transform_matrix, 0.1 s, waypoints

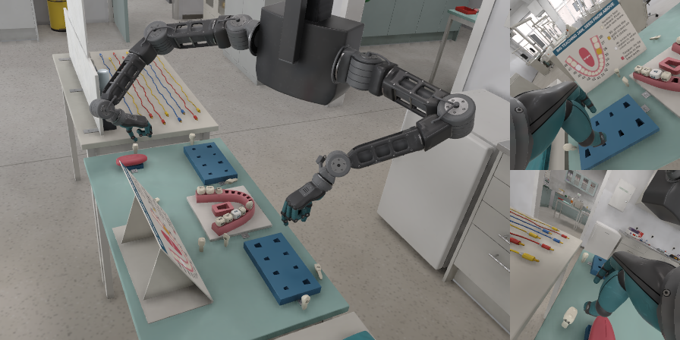R 298 -515 99, -29 0 -96, -79 57 24, 27, tips 15 18 124, 15 76 125, 6 43 75, -10 40 66. L 413 272 172, 0 1 -100, -87 49 0, 28, tips 15 -17 124, 15 -77 125, 6 -43 74, -10 -40 66. Base. Camera 1443 750 1082, -71 -44 -55, -58 81 9
right matrix: -0.543 -0.789 -0.289 0.298 -0.824 0.567 -0.001 -0.515 0.164 0.238 -0.957 0.099; gripper: 0.027; thumb: 0.015 0.018 0.124; index: 0.015 0.076 0.125; middle: 0.006 0.043 0.075; ring: -0.010 0.040 0.066
left matrix: -0.489 -0.872 0.004 0.413 -0.872 0.489 0.005 0.272 -0.007 -0.001 -1.000 0.172; gripper: 0.028; thumb: 0.015 -0.017 0.124; index: 0.015 -0.077 0.125; middle: 0.006 -0.043 0.074; ring: -0.010 -0.040 0.066
base: 0.000 0.000 0.000

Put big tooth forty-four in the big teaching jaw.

right matrix: -0.614 -0.717 -0.329 0.316 -0.638 0.697 -0.328 -0.535 0.465 0.009 -0.886 0.070; gripper: 0.024; thumb: 0.015 0.020 0.124; index: 0.015 0.073 0.125; middle: 0.006 0.043 0.074; ring: -0.010 0.041 0.066
left matrix: -0.489 -0.872 0.004 0.414 -0.872 0.489 0.006 0.273 -0.007 -0.001 -1.000 0.172; index: 0.015 -0.076 0.125; ring: -0.010 -0.041 0.065
